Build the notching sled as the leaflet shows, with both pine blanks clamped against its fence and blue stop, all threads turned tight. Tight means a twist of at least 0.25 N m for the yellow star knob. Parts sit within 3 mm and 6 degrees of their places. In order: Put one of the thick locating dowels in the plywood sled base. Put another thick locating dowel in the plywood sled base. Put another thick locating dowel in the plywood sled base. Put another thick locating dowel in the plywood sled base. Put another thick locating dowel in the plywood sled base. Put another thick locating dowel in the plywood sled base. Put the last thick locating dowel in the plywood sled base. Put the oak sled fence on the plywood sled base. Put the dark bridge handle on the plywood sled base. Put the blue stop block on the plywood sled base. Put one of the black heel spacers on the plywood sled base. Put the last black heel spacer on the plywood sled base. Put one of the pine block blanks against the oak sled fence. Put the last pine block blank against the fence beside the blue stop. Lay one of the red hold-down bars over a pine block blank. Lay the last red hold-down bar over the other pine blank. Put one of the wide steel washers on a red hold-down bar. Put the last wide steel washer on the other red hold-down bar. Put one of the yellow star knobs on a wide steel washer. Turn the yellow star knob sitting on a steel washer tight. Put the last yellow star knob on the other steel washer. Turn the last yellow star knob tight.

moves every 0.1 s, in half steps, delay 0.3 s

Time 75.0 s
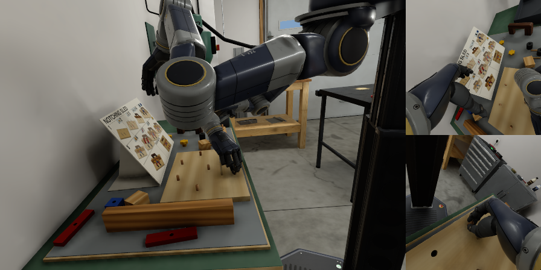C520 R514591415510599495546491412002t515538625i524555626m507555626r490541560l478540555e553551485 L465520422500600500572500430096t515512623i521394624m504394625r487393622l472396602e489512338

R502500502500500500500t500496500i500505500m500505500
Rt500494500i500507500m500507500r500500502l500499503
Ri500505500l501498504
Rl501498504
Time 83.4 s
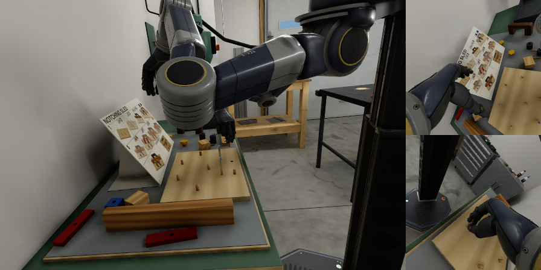C520 R515579446503600495539494408002t515538624i523555625m506556625r490541560l478541554e565548505 L465520422500600500572500430096t515512623i521394624m504394625r487393622l472396602e489512339

R504520492
hold
R502502502
hold
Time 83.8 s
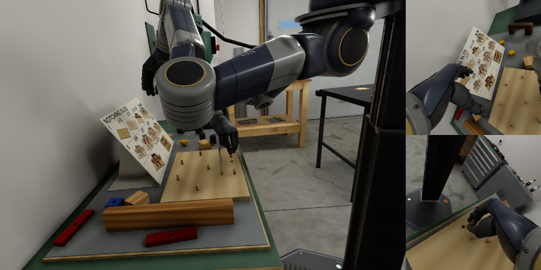C520 R515584439503600495547494412002t515538624i523555625m506556625r490541560l478541554e562548501 L465520422500600500572500430096t515512623i521394624m504394625r487393622l472396602e489512339

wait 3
R502498502
hold
R502498502
hold
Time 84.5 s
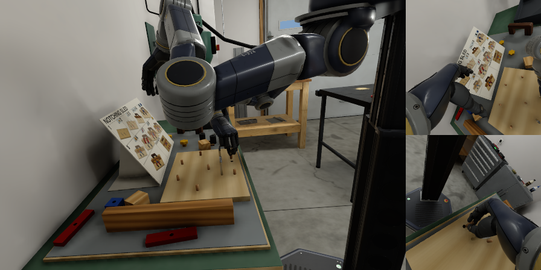C520 R515585439503600495547494412002t515538624i523555625m506556625r490541560l478541554e562549500 L465520422500600500572500430096t515512623i521394624m504394625r487393622l472396602e489512339

hold
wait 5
R504510502492500494500t499504498m500498499
R504518504486500490500
R502516504
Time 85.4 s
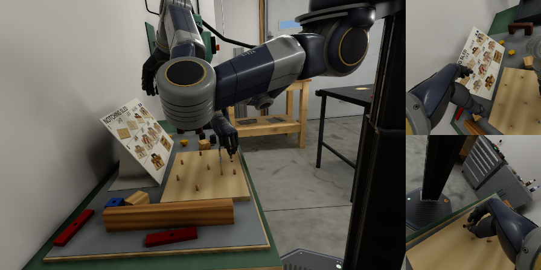C520 R515585439503600495547494412002t515538624i523555625m506556625r490541560l478541554e562549501 L465520422500600500572500430096t515512623i521394624m504394625r487393622l472396602e489512339

R502510502498500498500
R502508500
R504506500
R502504500
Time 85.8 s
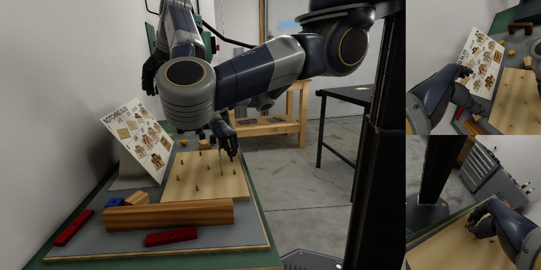C520 R515588440508599488546486412002t514538624i523554625m506556625r490541560l478541554e563550500 L465520422500600500572500430096t515512623i521394624m504394625r487393622l472396602e489512339

hold
R502502502
hold
hold
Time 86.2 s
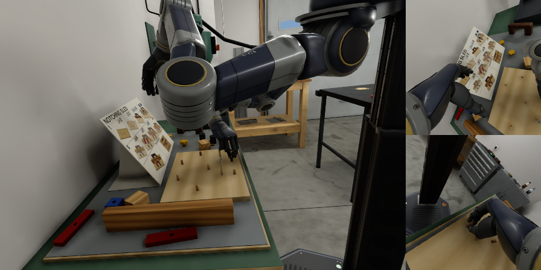C520 R515589439508599489546486412002t514538624i523554625m506556625r490541560l478541554e563551499 L465520422500600500572500430096t515512623i521394624m504394625r487393622l472396602e489512339

Lr500502500
Li501500500m501500500r500520501l501508504
Li502500500r501551487l503537506
Li502500500m502500500r502562458l507561486
Lr502542447l506553460
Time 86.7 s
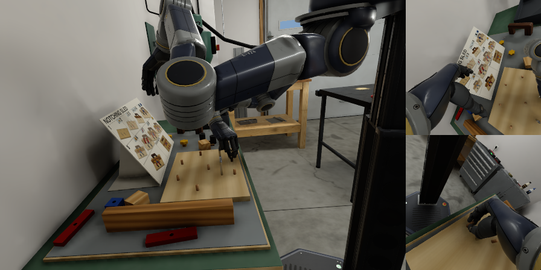C520 R515589439507599489546487412002t514538624i523554625m506556625r490541560l478541554e563551499 L465520422500600500572500430096t515512623i521394624m504394625r487394622l472396602e489512339

Lr502515462l505527456
Ll501504474
Rt501504499 Ll500500491
Lr500500498
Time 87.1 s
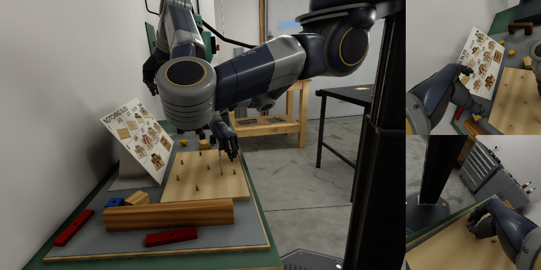C520 R515589439507599489546487412002t514538624i523554625m506556625r490541560l478541554e563551499 L465520422500600500572500430096t515512623i523394624m506394625r489460576l479461579e489512339

R500508502 Lr500500498l500500498
R502516502t501503500i500499500 L502500500t500496501i501507501m500504500r500500497l500499497
R502512502t500501500m500499500 L502508492500504500500t500488501i501515501m500512500
R500504502t500499500i500501500m500501500 L502518482500508500500i500514501m500512500
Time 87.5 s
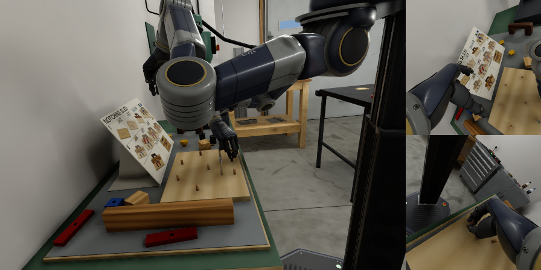C520 R515589440507599489546487412002t514538624i523554625m506556625r490541560l478541554e563551499 L465520422500600500572500430096t515512623i523394624m506394625r490460569l479462563e489512339

R500496502t500498500i500502500m500502500 L502534464500514500500t500487500i500511500m500512500
R500486502t500497500i500504500m500504500 L501550448500522500500t500488500i500511500m500512500
R500472504498504500500t500496500i500505500m500505500 L499564434500528500500t500487500i500511500m500512500
R500462510498508500500t500495500i500507500m500506500r500500502l500499502 L501574424500532500500t500487500i500510500m500512500e563568441
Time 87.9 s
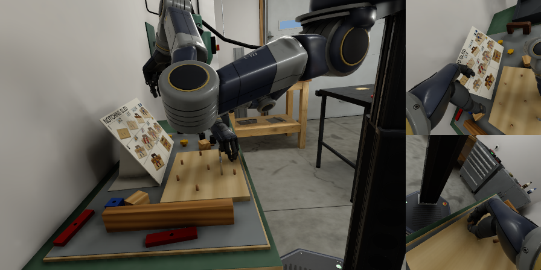C520 R515591439507599489547487413003t514537624i523555626m506556625r490541560l478541554e564551499 L465522420500600500570500428081t515502624i524408626m506404625r490460566l479461560e490514336

R500458522500518498500t501496500r500500503 L503576420500534500500t500495500i500505500m500505500
R500458536502528500500t501497500 L503576420500534500500t500497500i500503500m500505500
R499466554502542502500r500500502l500500502e544504532 L501576422498534500500t500497500m500504500
R495474568502552500500r500500502 L501576422498534500500t500494499i500504499m500504499l500500499
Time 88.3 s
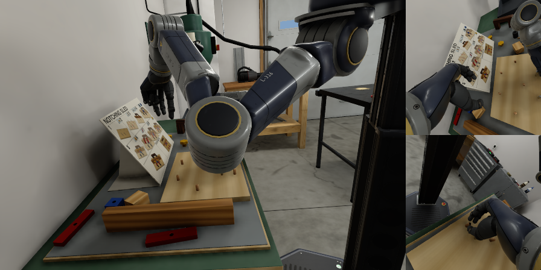C520 R515586441507599488544487411013t514533624i523560625m506562625r490541560l478541555e564550500 L464536406500600500554500416053t515487624i524421626m506418625r490460566l479461560e501528324

R493480576504558500500l500500502 L501576422500534500500t500498500i500501500m500501500
R493480576506560500500r500500502 L499576422500534502500t500495500i500503500m500503500e546526484
R495480576506560500500r500499501 L499576424498534502500t500501500i500499500m500500501e536516486
R493480576504560500500r500499501l500499501 L501574428498530500500t500501500i500499500e526512494
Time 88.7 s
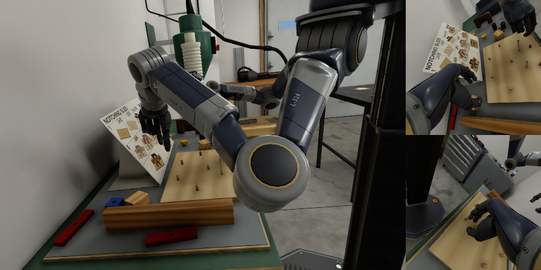C520 R513578454502599489509489401018t515530624i523563625m506564625r490541564l478540558e577552508 L464556386500600500527500404041t515481624i524425625m506424625r490460566l479461560e520544316

R493482576504560498500 L501564444500524500500e518510498
R493482576506560498500 L500550460500518500500
R491480578506560498500l501500500 L502534478498510500500
R491480576504560496500 L502518490498504502500
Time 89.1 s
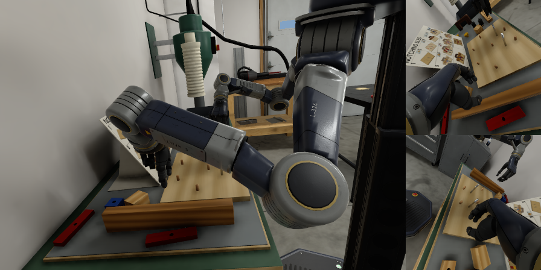C520 R511574469498600492468492406018t515530624i523564625m506564625r490541565l478540559e587554509 L464571371500600500506500400041t515481624i524425625m506425626r490460566l479461559e526546314

R493480576504562496500 L502506498
R493480574504560498500e518494510 L502500500
R493482566504552498500e512490512
R495486556502544496500
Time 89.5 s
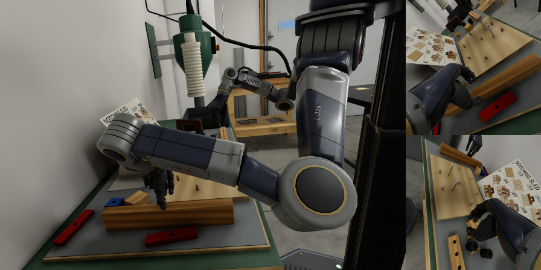C520 R509570489499600497424497435018t515530624i523564625m506564625r490540566l479539559e595555510 L463580365500600500497500400042t515482624i524425625m506425626r490460566l479461559e528548314

R498490540502532498500
R498494522502518500500 L502500500
R500496510502508500500
hold
